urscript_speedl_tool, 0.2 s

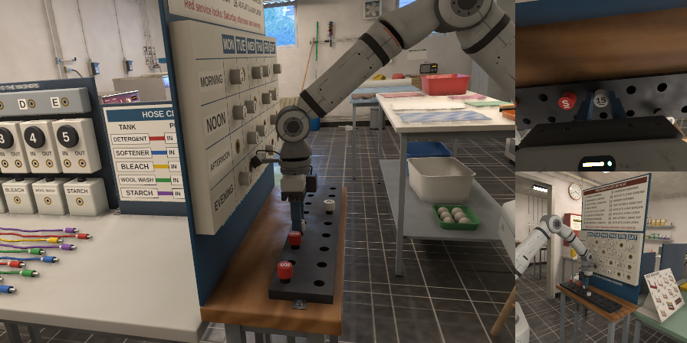R 66 353 764, 1 100 0, 24 0 97, 28. Camera 1249, -2 28 96, 100 7 0

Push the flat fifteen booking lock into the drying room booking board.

speedl(in_tool([0.000, 0.000, 0.000, 0.00, 0.00, 0.00]), a=5)
rq_move(254)
